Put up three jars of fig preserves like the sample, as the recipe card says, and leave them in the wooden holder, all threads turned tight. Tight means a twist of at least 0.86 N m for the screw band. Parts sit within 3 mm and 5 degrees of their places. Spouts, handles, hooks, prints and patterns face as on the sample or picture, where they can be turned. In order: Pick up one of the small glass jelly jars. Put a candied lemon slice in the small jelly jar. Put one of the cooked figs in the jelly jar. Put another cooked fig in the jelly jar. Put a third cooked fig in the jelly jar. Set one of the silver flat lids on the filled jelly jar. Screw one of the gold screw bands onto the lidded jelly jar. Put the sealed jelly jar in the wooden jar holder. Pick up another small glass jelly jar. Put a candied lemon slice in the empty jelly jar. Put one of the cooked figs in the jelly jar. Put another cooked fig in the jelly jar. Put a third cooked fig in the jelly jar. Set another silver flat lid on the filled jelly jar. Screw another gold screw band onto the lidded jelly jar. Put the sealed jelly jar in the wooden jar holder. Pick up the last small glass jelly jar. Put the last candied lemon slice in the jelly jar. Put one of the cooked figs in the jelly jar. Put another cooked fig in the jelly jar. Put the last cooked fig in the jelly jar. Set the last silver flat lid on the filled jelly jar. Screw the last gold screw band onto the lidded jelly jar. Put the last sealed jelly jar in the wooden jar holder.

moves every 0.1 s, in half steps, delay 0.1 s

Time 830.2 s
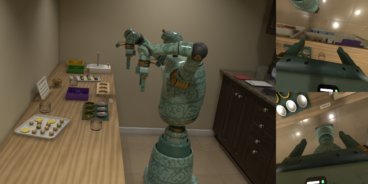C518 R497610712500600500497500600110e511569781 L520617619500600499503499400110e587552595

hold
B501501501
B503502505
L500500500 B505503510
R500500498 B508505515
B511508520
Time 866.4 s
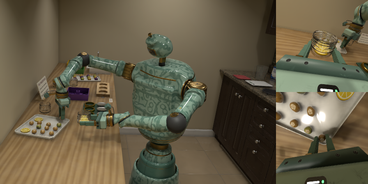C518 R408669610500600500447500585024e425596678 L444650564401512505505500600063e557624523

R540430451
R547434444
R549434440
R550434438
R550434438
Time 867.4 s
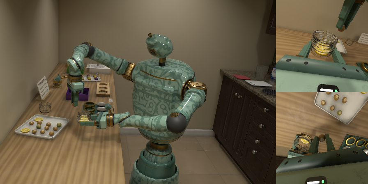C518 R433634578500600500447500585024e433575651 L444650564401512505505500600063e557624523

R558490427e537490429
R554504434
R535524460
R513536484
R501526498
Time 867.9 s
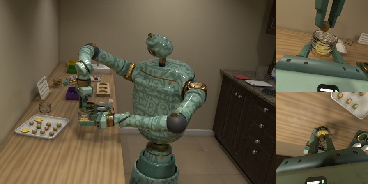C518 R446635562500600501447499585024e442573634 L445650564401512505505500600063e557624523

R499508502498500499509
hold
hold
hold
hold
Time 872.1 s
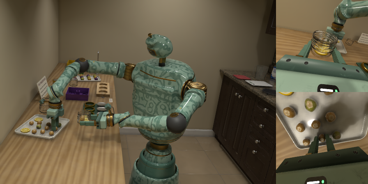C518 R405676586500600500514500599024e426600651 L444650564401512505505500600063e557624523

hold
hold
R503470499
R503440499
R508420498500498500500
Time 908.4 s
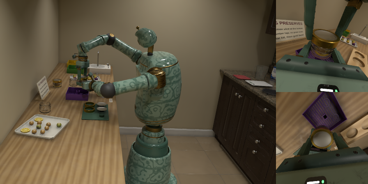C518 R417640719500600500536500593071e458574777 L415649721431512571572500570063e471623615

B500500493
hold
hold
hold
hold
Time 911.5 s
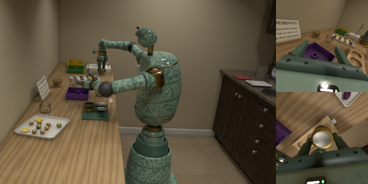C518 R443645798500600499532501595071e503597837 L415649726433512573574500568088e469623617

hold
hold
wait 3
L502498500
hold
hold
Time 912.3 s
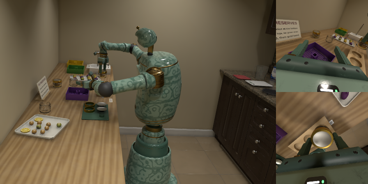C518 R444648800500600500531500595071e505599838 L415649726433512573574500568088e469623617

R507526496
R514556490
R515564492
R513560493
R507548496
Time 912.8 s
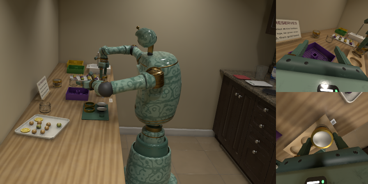C518 R446659798500600500531500595071e506602838 L415649726433512573574500568088e469623617

R504534499
R502518500
hold
hold
hold
R502498500
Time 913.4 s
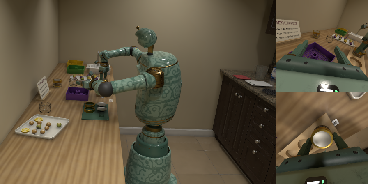C518 R447666798500600500531500595071e506604839 L415649726433512573574500568088e469623617

R502500500
hold
R500500500500500500510
hold
hold
hold
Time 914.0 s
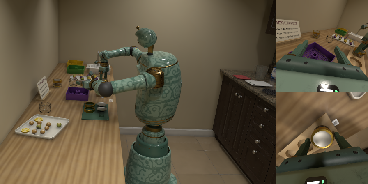C518 R447666798500600500531500595081e506604838 L415649726433512573574500568088e469623617

hold
hold
R500474498
R491448498
R461446493500500502500
R430456491501500506497
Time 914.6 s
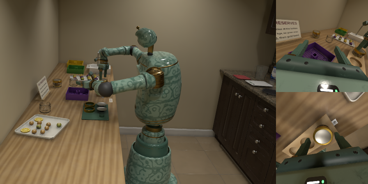C518 R445659798499600500531500595081e506603838 L415649726433512573574500568088e469623617

R408468488501500506500 L500500500
R402476488502500508500
R402480488502500508500
R402480488502500508500
R401480486502500508500
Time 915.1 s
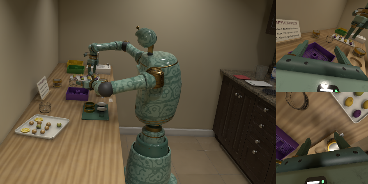C518 R420652795495600501531500595078e488593829 L415649726433512573574500568088e469623618

R401482486504498509500
R402494488504500509500
R404506489502500510500
R422524493502500508500
R443534496502500508500
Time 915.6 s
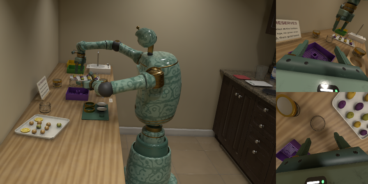C518 R394650791489599504531500595078e470592813 L415649726433512573574500568088e469623618

R470524497
R492508500
hold
hold
R500500502
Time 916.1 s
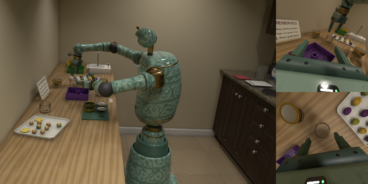C518 R388655791486599504531500595078e465595807 L415649726433512573574500568088e469623618

hold
R499514502
R495542503
R493556504
R493550504
R495538503
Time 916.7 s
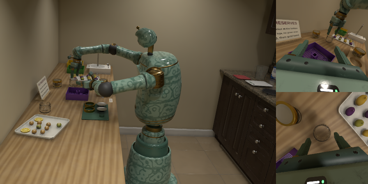C518 R387662791486599504531500595078e464599806 L415649726433512573574500568088e469623618

R496532501
R498524500
hold
hold
hold
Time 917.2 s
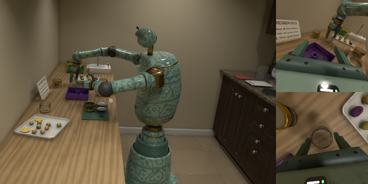C518 R385670792486599504531500595078e463603805 L415649726433512573574500568088e469623618

R500498500500500500496
hold
R502500500500500500496
hold
R502498500500500500496
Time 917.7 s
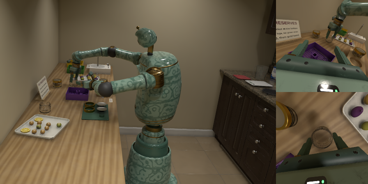C518 R385670792486599504531500595070e463603805 L415649726433512573574500568088e469623618

hold
R500498500500500500496
hold
R502498500500500500496
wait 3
R504472499
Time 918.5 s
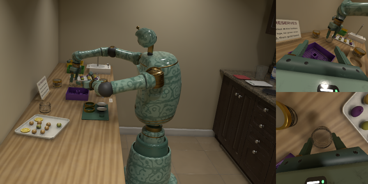C518 R386670792486599504531500595063e463603805 L415649726433512573574500568088e469623618

R511446493
R518434473
R526436450e509458504
R530442432e508456498
R536448423500500500500e504456493
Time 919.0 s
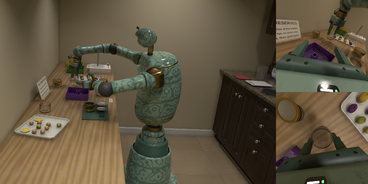C518 R389658786486599504531500595063e465596807 L415649726433512573574500568088e469623618

R537452420
R539450418
R538450416
R538450416
R538452416
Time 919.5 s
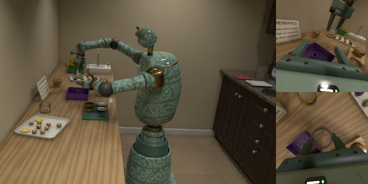C518 R399645765486599505531500595063e466585803 L415649726433512573574500568088e468623618

R539454418
R538456416
R540464413500500500500
R541476411
R541484411
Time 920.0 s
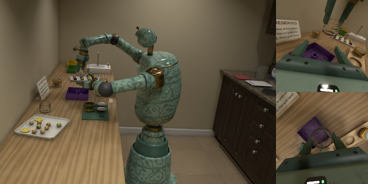C518 R409633742486599505531500595063e465575793 L415649726433512573574500568088e468623618

R535490421
R530494439
R518498464
hold
hold
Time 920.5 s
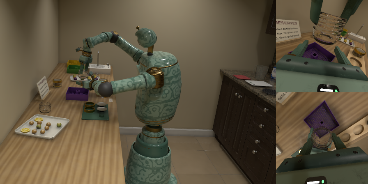C518 R418631724486599505531499595063e463570782 L415649726433511573574500568088e468623618

hold
R504520499
R504542499
R502548501
R502542501
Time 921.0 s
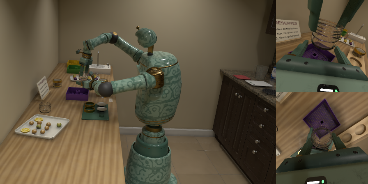C518 R418636723486599505531500595063e462572782 L416649726433512573574500568088e468623617

R502524500
R502506500
hold
L502500500500500500460
L502500500500500500460
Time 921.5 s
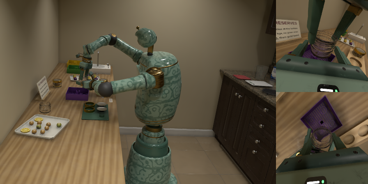C518 R418642723486599505531500595063e461575782 L415649726433512573574500568088e468623617

L502498500500500500460
L502498501500500500490
L500498502500500500490
L502498500500500500490
L502498500
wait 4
R500500500498500500513
hold
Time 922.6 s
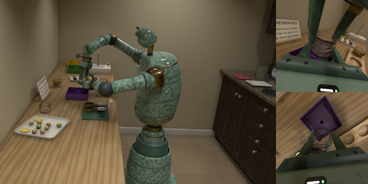C518 R418642724486599505531500595063e461575782 L415649726433512573574500568063e468623617

hold
hold
hold
hold
R502482500
R502466500
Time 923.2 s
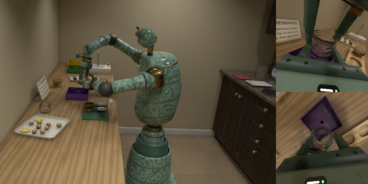C518 R418641724486599504531500595076e461575783 L415649726433512573574500568063e468623617

R502464500
R502470501
R500480500
hold
R502498500
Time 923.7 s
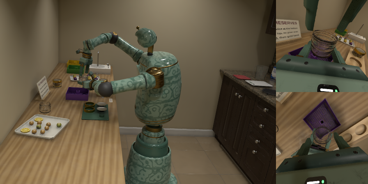C518 R418634724486599504531501595076e462572783 L415649726433512573574500568063e468623617

hold
B500501501
B502505507
B504514519
B506525532
B509535545
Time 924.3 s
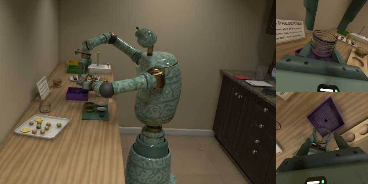C518 R416634715486599503528501596076e460572777 L414649717430512570571500571063e470623612

B511544556
B512551564
L502498498 B512555570
R504498498 B512557573
B513558575
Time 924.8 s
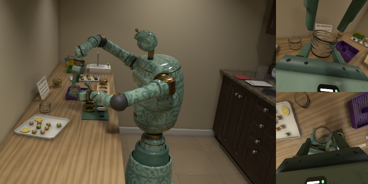C518 R416634655486599500504501600076e445572730 L413649656416512552553500585063e490623571

B512556572
B512554569
B511548561
B510540551
B508531540
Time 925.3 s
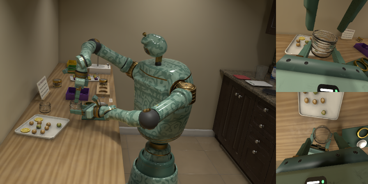C518 R433634591486599497479500598076e441572670 L429649592405512529529500596063e526623529

B505521528
B503511515
hold
hold
hold
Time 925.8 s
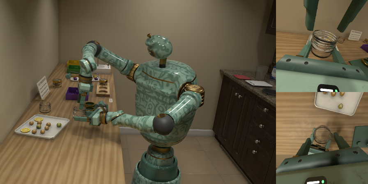C518 R440634575486599496472500596076e443572649 L436649576403512522522500597063e541623516

hold
R497498501
R470498519501498498500
R439498539501494496500
R420502550501492496500
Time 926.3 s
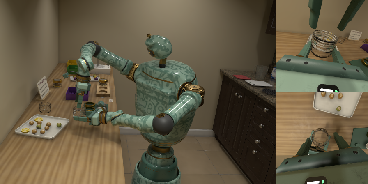C518 R435634578487599496471500596076e442572651 L436649576403512522522500597063e541623516

R410506554503490497481
R408512554503490497500
R410520554501492496500
R410526554501492496500
R410528554504490495500
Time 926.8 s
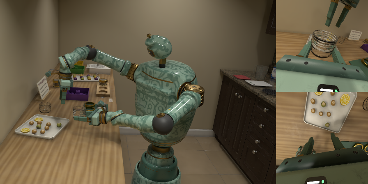C518 R410638592492600496463501593057e436581663 L436649576403512522522500597063e541623516

R412528553503490497500
R412530553503490497500
R412532553503490497500
R416538548501492496500
R427556543501492496500
